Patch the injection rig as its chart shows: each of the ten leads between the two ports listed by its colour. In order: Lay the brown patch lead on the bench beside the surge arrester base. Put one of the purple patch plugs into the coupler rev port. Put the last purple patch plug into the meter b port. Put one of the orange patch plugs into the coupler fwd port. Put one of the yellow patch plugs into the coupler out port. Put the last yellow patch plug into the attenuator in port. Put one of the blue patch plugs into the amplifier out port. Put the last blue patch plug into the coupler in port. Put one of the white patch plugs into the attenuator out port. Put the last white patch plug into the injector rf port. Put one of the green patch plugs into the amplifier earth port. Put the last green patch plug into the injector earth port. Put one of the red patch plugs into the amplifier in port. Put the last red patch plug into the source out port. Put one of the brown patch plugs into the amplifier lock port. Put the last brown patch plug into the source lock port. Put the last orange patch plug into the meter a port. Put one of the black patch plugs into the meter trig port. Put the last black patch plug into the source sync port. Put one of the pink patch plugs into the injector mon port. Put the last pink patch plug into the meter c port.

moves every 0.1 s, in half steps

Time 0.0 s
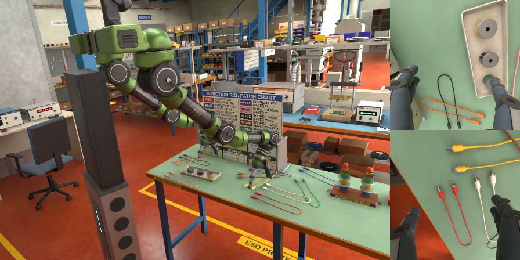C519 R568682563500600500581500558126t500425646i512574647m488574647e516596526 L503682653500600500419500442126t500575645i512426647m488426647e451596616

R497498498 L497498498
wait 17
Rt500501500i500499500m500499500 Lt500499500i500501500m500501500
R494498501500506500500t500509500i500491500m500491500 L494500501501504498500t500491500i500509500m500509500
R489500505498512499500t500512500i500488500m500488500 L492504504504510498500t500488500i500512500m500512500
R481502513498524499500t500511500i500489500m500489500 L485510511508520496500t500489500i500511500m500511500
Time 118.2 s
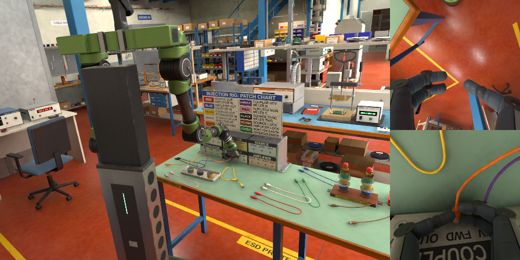C519 R542698668503597523415490552004t500492626i512513630m488513631e486619591 L368678679496596527401499489026t500522629i512479631m488479631e362621583

Rt500491502i500505499m500504498
R499498498t500486503i500509500m500508499
R499498498t500485504i500509501m500510500
R499496498
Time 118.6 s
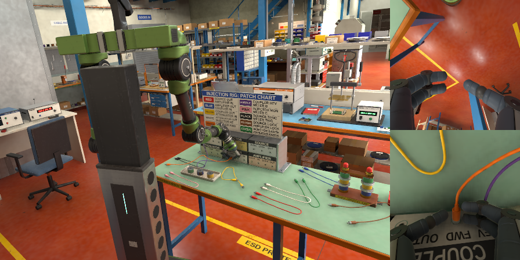C519 R542698667503597523415490552024t500479629i512520630m488520630e486619591 L368678679496596527401499489026t500522629i512479631m488479631e362621583

R499492498t500497501i500502500m500503500
R499486496
R492472490m500499500
R485458480
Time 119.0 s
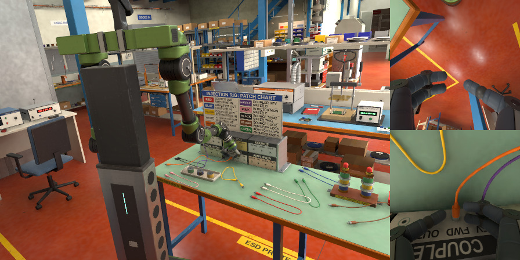C519 R542696667503597523415490552027t500477629i512521630m488522630e485619590 L368678679496596527401499489026t500522629i512479631m488479631e362621584

R476448460
R469446433499506498500
R471452402501512496500i500500501
R476464375499520492500
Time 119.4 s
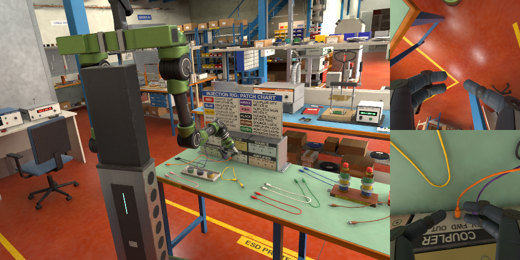C519 R537687656505597523417491555027t500477629i512521630m488521631e479622579 L368678679496596527401499489026t500522629i512479631m488479631e362621583

R487476357499526490500
R493490348498530488500
R496504351498530488500
R498520363498528488500
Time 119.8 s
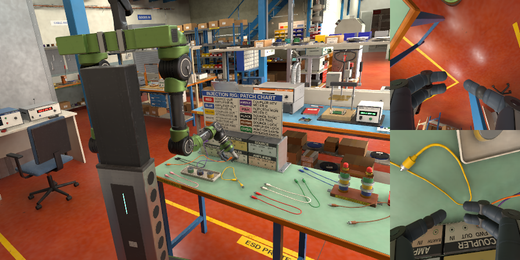C519 R536686632515597521426496567027t500477629i512521631m488521631e469623562 L368678679496596527401499489026t500522629i512479631m488479631e362621584

R499536391499524490500
R499550424497516492500
R500554458499510496500
R500548481
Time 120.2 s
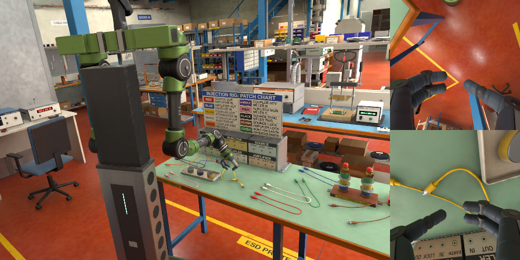C519 R536694620520596519433500574027t500477629i512521631m488521631e463622554 L368678679496596527401499489026t500522629i512479631m488479631e362621584

R501532496
hold
hold
hold
hold
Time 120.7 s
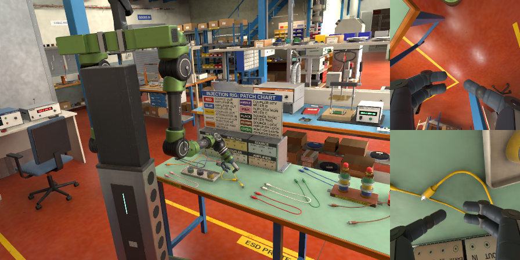C519 R537697620520596519433500574027t500477629i512521631m488521631e464622555 L368678679496596527401499489026t500522629i512479631m488479631e362621584

R499498496500504500500
R500496494500510500500
R502494489500522500500
R503492484500534500500
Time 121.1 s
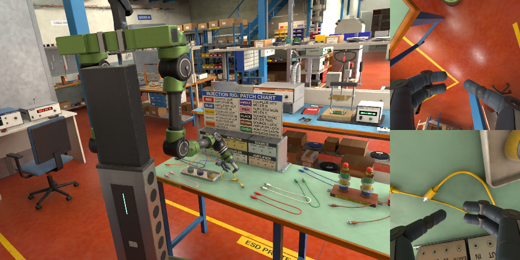C519 R537696619522596517438500579027t500477629i512521631m488521631e464622555 L368678679496596527401499489026t500522629i512479631m488479631e362621584

R504490480500548500500
R504490473500558500500
R506492468500568500500
R507496466500576500500
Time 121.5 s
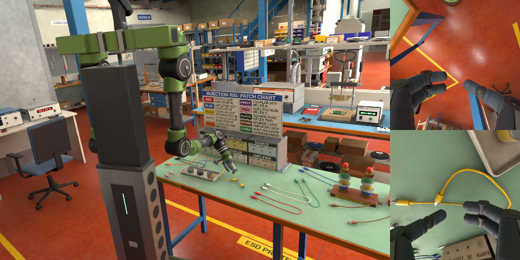C519 R538695614526596510467499594027t500477629i512521631m488521631e466622558 L368678679496596527401499489026t500522629i512479631m488479631e362621584

R505500466500576500500
R506504468500572500500
R503508472498562501500
R503508478498552501500
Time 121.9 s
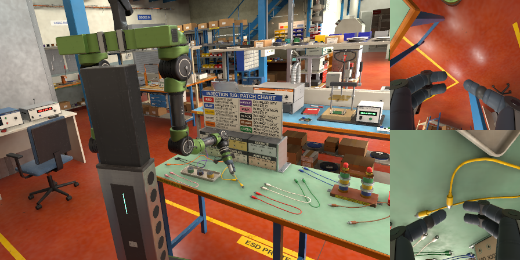C519 R539696610528596500502499600027t500477629i512521631m488521631e469623563 L368678679496596527401499489026t500522629i512479631m488479631e362621584

R502508482498538501500
R502506487500526500500
hold
hold
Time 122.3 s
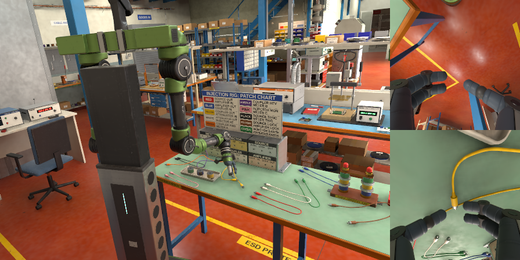C519 R539697607527596494521500598027t500477629i512521631m488521631e471623565 L368678679496596527401499489026t500522629i512479631m488479631e362621584

hold
hold
R499510498
R499522498500502500500
R499536498
